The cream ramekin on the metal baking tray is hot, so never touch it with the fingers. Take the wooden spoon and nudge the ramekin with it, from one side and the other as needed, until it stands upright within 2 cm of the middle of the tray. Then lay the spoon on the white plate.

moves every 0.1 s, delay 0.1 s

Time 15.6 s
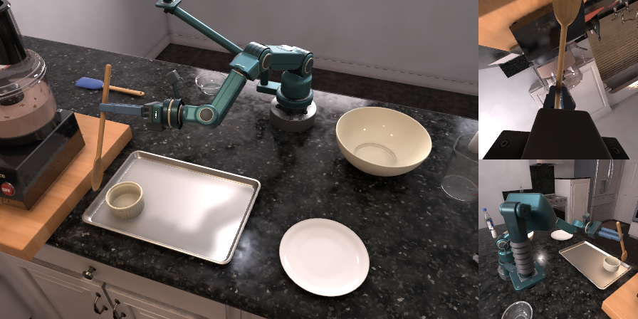C544 R420627429401498512491451414010

hold
hold
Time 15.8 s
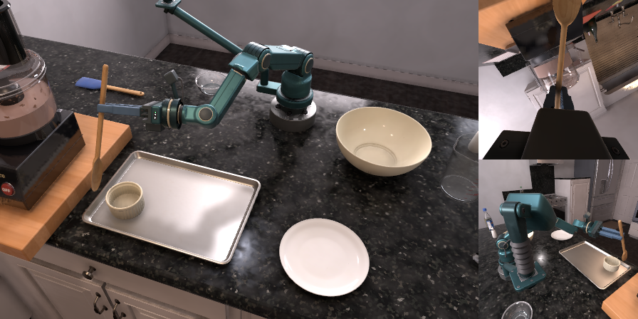C544 R420626429401498511492452413010

R500507500
R499514500
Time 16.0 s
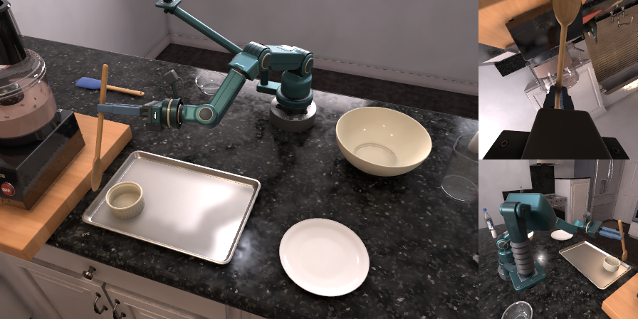C544 R420626429401498511492452413010

R499524499
R500529500
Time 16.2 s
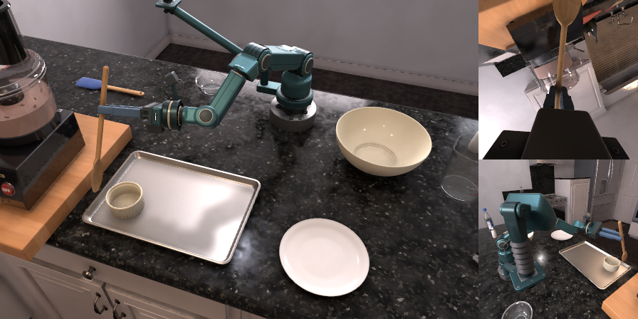C544 R420629429401498511492452413010

R501530500
R502527501
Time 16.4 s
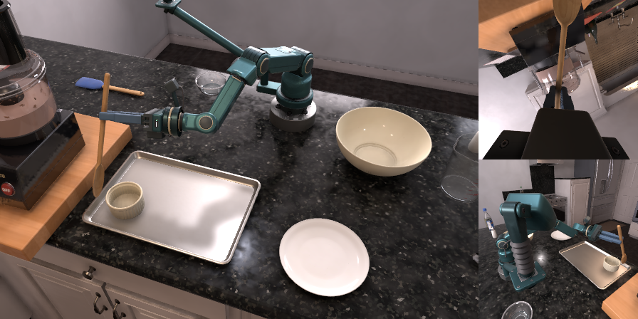C544 R420634428401498511492452413010

R505521501
R509514501
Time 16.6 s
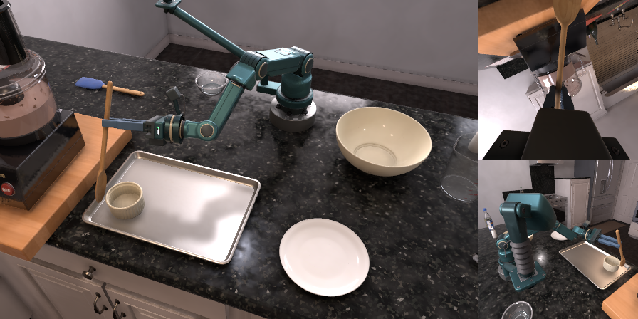C544 R420639429401498511492452413010

R512508501
R514503502
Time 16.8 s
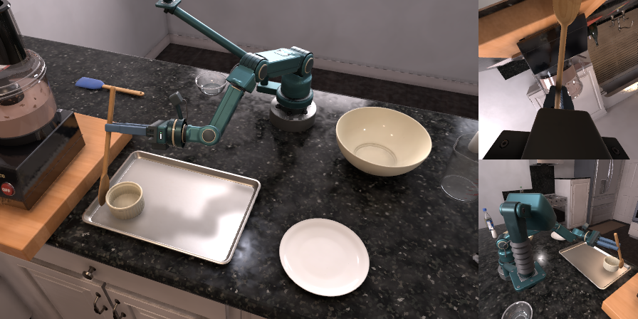C544 R422641429401498511492452413010

R516501502
R517500502
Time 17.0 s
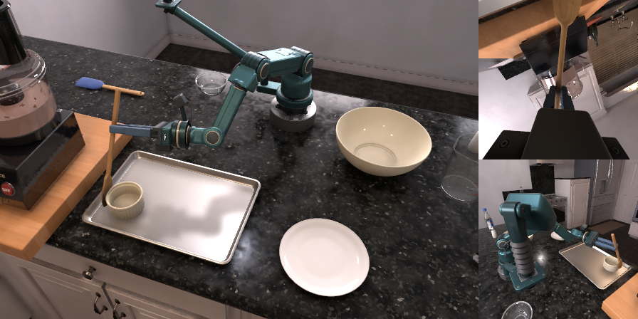C544 R425642429401498511492452413010

R520500502
R522500503
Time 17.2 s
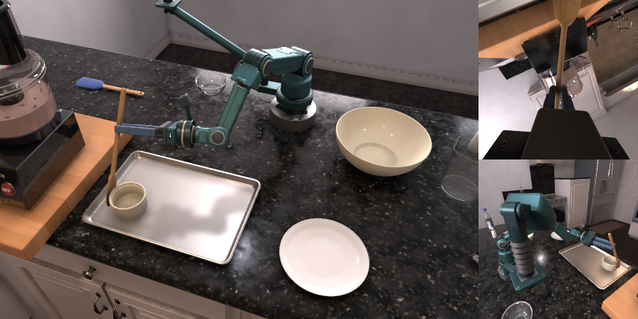C544 R428642430401498511492452413010

R525500503
R526500504
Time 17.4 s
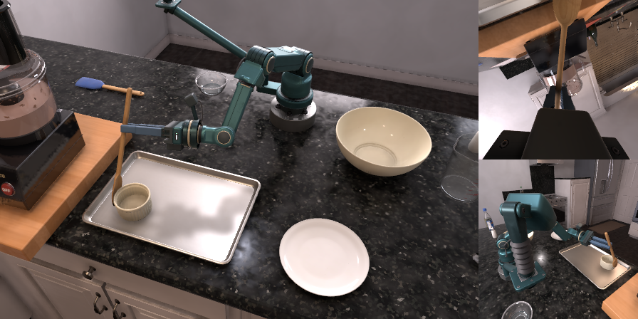C544 R432642430401498511492452413010

R526500503
R526500504
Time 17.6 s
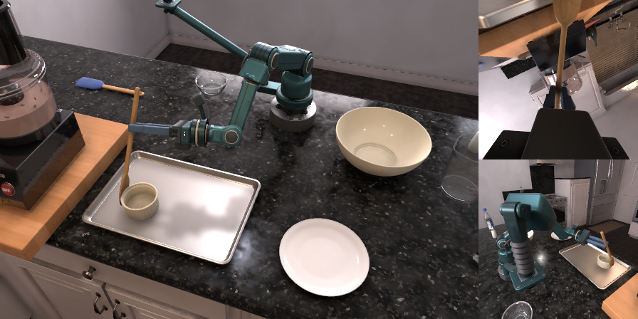C544 R436642431401498510492452413010

R526500504
R526500504
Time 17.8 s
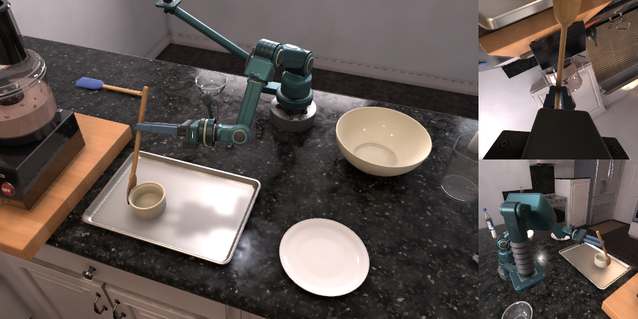C544 R441642431401498510492452413010

R525500503
R523500503
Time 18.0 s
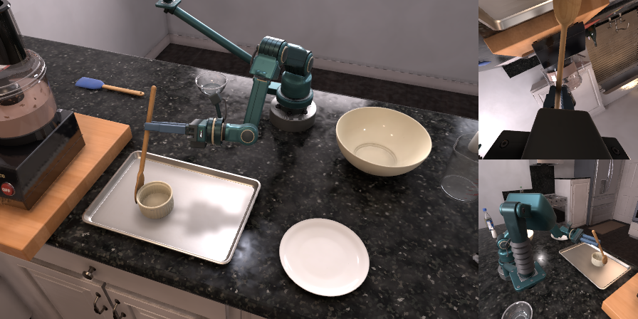C544 R445642432401498510492452413010

R520500502
R516500502
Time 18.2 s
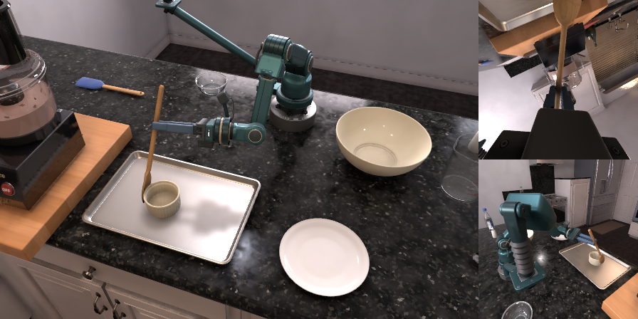C544 R449642433401498511492452413010

R512500501
R509500501
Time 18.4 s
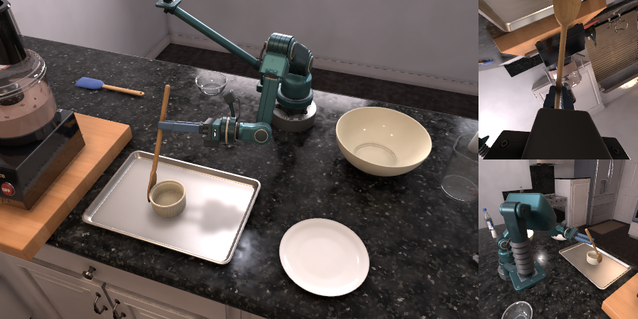C544 R452642433401498511492452413010

hold
hold
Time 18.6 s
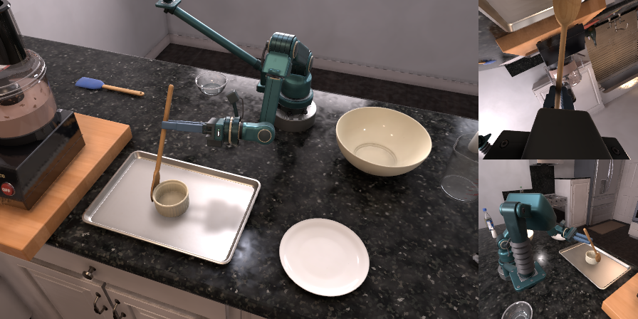C544 R454642433401498511492452413010

hold
R493493500
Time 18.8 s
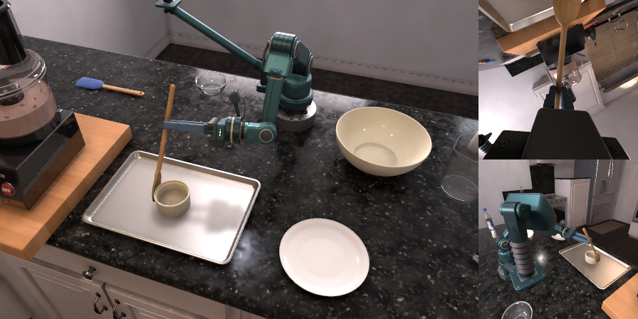C544 R454642433401498511492452413010

R487483499
R486465499
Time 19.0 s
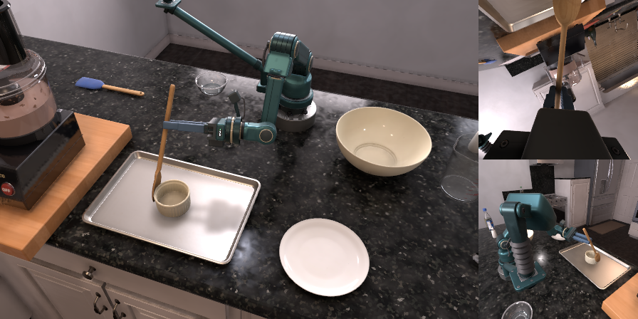C544 R453641433401498511491452413010

R493452497498500499500
R511457495491503493500
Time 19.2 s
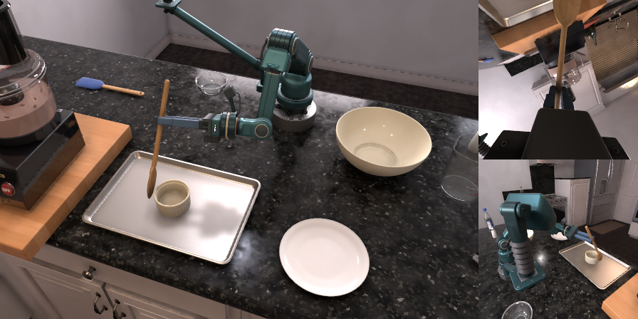C544 R450635433401498511491452413010

R530474490483506486500
R545499486478509479500
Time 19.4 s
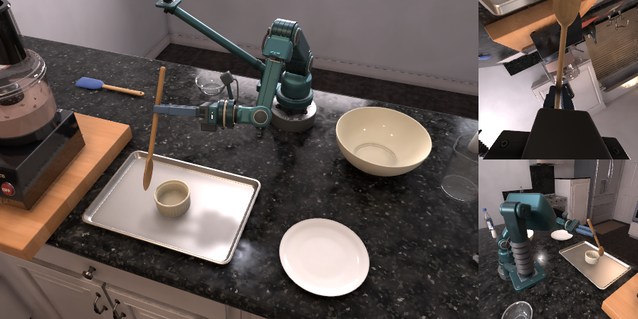C544 R452627432401504513487448416010

R552519483476509475500
R555533481476510474500
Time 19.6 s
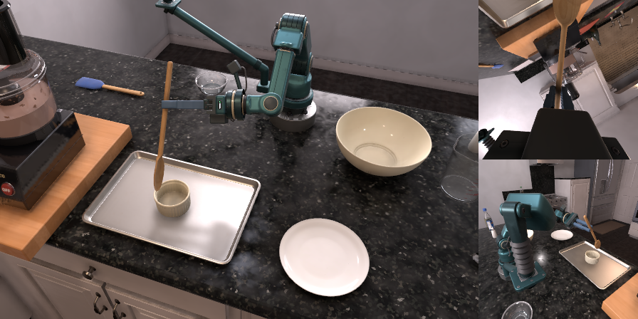C544 R460627429403519517475439425010

R557539480476510473500
R560542479477510472500
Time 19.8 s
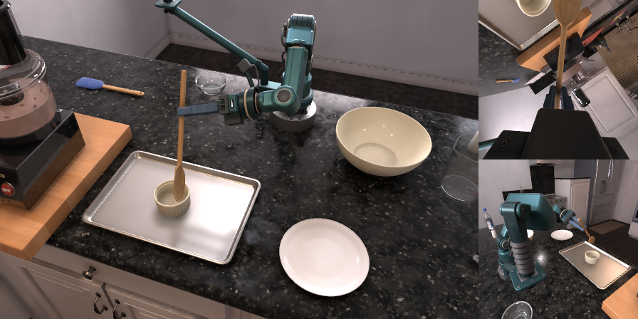C544 R470633426408536518462434436010

R562544478478510472500
R564544476479510471500
